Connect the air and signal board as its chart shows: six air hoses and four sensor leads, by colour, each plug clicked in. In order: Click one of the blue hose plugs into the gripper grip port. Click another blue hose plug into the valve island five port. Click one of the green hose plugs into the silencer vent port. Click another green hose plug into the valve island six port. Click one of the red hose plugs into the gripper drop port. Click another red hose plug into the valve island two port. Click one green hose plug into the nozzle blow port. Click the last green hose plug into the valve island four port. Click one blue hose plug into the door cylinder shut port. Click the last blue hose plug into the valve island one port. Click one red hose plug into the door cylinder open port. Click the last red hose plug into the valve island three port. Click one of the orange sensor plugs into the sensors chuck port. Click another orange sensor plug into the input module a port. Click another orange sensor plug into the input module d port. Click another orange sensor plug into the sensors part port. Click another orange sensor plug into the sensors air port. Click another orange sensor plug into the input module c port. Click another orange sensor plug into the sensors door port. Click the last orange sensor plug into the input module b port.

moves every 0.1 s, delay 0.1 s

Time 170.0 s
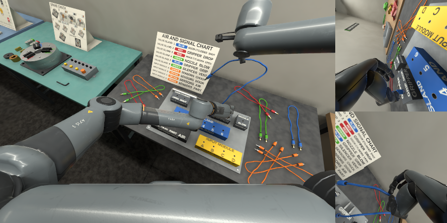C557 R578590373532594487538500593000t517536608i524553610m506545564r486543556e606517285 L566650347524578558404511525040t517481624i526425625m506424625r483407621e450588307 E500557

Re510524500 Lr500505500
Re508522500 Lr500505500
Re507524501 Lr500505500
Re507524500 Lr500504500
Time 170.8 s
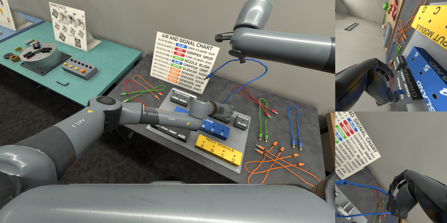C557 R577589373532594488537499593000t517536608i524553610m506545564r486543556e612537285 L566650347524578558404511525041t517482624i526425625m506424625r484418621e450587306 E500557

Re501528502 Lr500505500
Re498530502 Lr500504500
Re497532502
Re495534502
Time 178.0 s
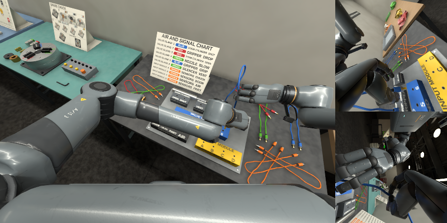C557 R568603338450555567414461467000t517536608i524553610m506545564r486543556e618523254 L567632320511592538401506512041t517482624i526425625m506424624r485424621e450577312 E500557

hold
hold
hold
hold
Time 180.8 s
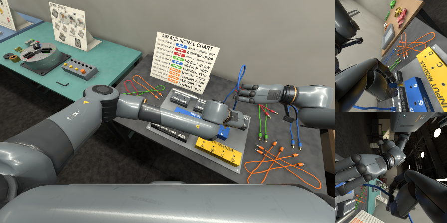C557 R568603338450555567414461467000t517536608i524553610m506545564r486543556e618523254 L567638324511592538401506512013t517470624i525441625m506439625r486440621e451579311 E500557

Lt500499500i500502500m500505500r501506500
Li500501499m500505500r501506500
Lt501490498i499507498m500502499r500506500
Lt503475491i499515494m500504497
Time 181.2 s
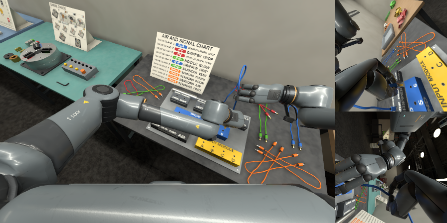C557 R568603338450555567414461467000t517536608i524553610m506545564r486543556e618523254 L567638324511592538401506512010t517470624i524443625m506444625r487447621e451579311 E500557

Lt504469488i499517493m500506496
Lt504471488i499517493
Lt505472488i498519492m500510495
Lt505471488
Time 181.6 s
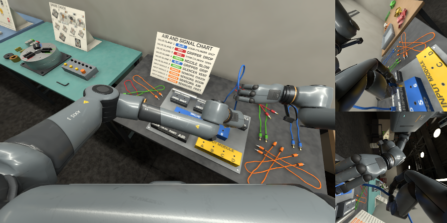C557 R568603338450555567414461467000t517536608i524553610m506545564r486543556e618523254 L567638324511592538401506512006t515466623i524444625m506442625r487450621e451579311 E500557

Li498520491
Lt506470487
Lm500511495
Lt507469486i498520491
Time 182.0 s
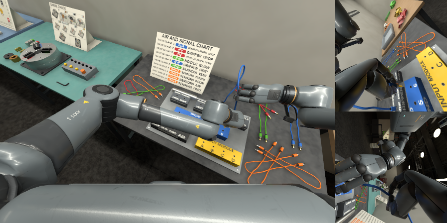C557 R568603338450555567414461467000t517536608i524553610m506545564r486543556e618523254 L567638324511592538401506512006t515466623i524444625m506442625r487450621e451579311 E500557

Lt507468486i498521491
Lt507468485i498521490
Lt507467485i498522490m500512495
Lt507467484i498522489m500512494
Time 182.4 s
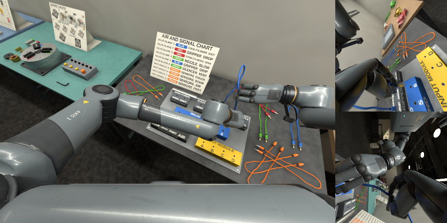C557 R568603338450555567414461467000t517536608i524553610m506545564r486543556e618523254 L567638324511592538401506512006t515466623i524444625m506442625r487450621e451579311 E500557

hold
Lt507465484i498523489m500513494
Lt508465483
Lt508464482i498523488m500513493
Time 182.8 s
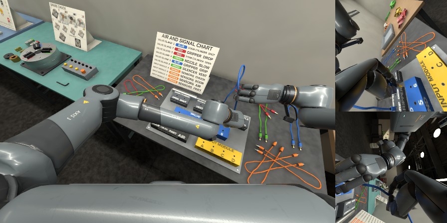C557 R568603338450555567414461467000t517536608i524553610m506545564r486543556e618523254 L567638324511592538401506512005t515466623i524445625m506442625r487450621e451579311 E500557

Li498524488
hold
hold
hold
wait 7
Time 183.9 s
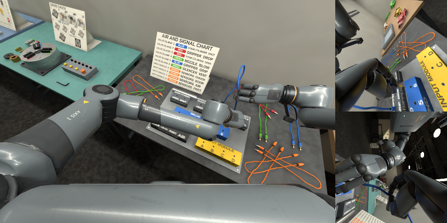C557 R568603338450555567414461467000t517536608i524552610m506545564r486543556e618523254 L567638324511592538401506512005t515466623i524445625m506442625r487450621e451579311 E500557

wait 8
Lt509464482m500514493
hold
hold
hold
hold
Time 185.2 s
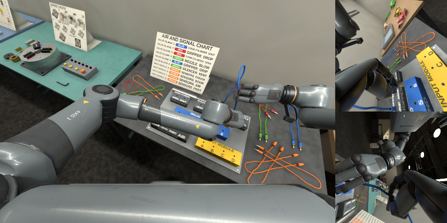C557 R568603338450555567414461467000t517536608i524552610m506545564r486543556e618523254 L567638324511592538401506512005t516466623i524445625m506443625r487450621e451579311 E500557

hold
hold
Lt502490498i500503498m500510494r499493500
Lt504479493i500499499m500514492
Lr499493500
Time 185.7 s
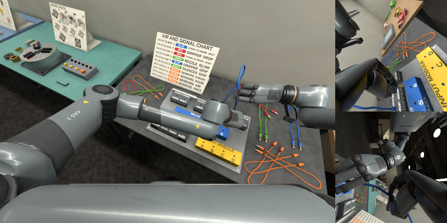C557 R568603338450555567414461467000t517536608i524552610m506545564r486543556e618523254 L567638324511592538401506512006t517466623i524444625m506443625r487449621e451579311 E500557

Lr499493499
Lt501481494i500504499r499493499
Li500505498m500512493r499492500
Lm500512494r499490501
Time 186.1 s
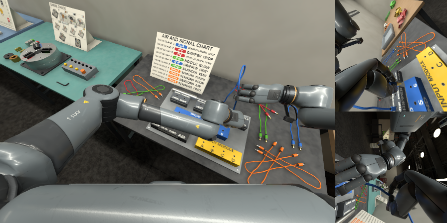C557 R568603338450555567414461467000t517536608i524552610m506545564r486543556e618523254 L567638324511592538401506512006t519465624i525440625m506444624r486439620e451579311 E500557

Li500504498r499489501
hold
hold
R506518488500511500500 L493511505505496502500
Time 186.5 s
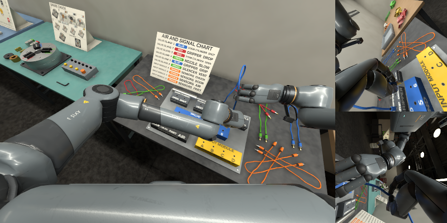C557 R568603338450555567414461467000t517536608i524552610m506545564r486543556e618523254 L567638324511592538401506512006t519464624i525440625m506443624r485427621e451579311 E500557

R511537477500522500500 L487522509509492504500
R514544469500526500500 L487525508511491504500e499518491
R516544466500526500500 L489523507511491504500
R519543464500527500500 L492521507509492504500
